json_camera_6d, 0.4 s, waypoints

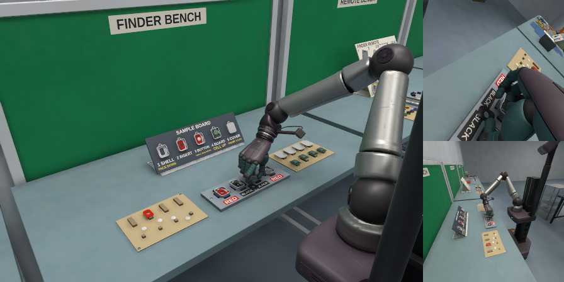R 134 130 1043, -9 94 34, -62 21 -76, 21, tips 16 21 106, 17 70 107, 6 44 73, -10 40 65, -21 39 59. Base. Camera 625, -1 -89 -46
{"arm": {"position": [0.134, 0.130, 1.043], "rotation": [0.783, 0.274, -0.559, -0.616, 0.214, -0.758], "gripper": 0.021, "thumb": [0.016, 0.021, 0.106], "index": [0.017, 0.070, 0.107], "middle": [0.006, 0.044, 0.073], "ring": [-0.010, 0.040, 0.065], "little": [-0.021, 0.039, 0.059]}, "base": [0.000, 0.000, 0.000]}

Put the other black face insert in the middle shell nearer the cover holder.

{"arm": {"position": [0.134, 0.139, 1.047], "rotation": [0.779, 0.274, -0.563, -0.626, 0.357, -0.693], "gripper": 0.020, "thumb": [0.017, 0.023, 0.106], "index": [0.017, 0.071, 0.108], "middle": [0.006, 0.044, 0.074], "ring": [-0.010, 0.040, 0.066], "little": [-0.021, 0.039, 0.059]}, "base": [0.000, 0.000, 0.000]}
